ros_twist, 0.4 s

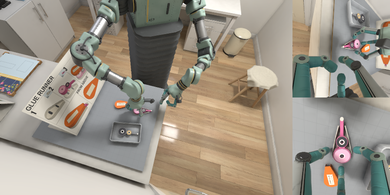R 502 -245 42, 0 2 -100, 67 -74 -1, 67, tips 0 -41 146, 37 21 147, -35 20 146. L 521 -93 87, 10 -66 -75, 12 -74 67, 9, tips 0 0 147, 16 -9 108, -16 -9 108. Base. Camera 864 -320 859, -46 16 -87, 29 96 3

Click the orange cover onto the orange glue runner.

right_twist: {linear: {x: -0.055, y: -0.080, z: 0.077}, angular: {x: -0.01, y: -0.01, z: 0.07}}
right_gripper: {position: 0.086}
right_thumb: {thumb_x: 0.000, thumb_y: -0.007, thumb_z: 0.001}
right_index: {index_x: -0.005, index_y: -0.003, index_z: 0.001}
right_middle: {middle_x: -0.004, middle_y: 0.003, middle_z: 0.000}
left_twist: {linear: {x: 0.000, y: 0.001, z: 0.000}, angular: {x: 0.00, y: 0.00, z: 0.00}}
left_gripper: {position: 0.009}
left_thumb: {thumb_x: 0.000, thumb_y: 0.000, thumb_z: 0.000}
left_index: {index_x: 0.000, index_y: 0.000, index_z: 0.000}
left_middle: {middle_x: 0.000, middle_y: 0.000, middle_z: 0.000}
cmd_vel: {linear: {x: 0.000, y: 0.000}, angular: {z: 0.000}}
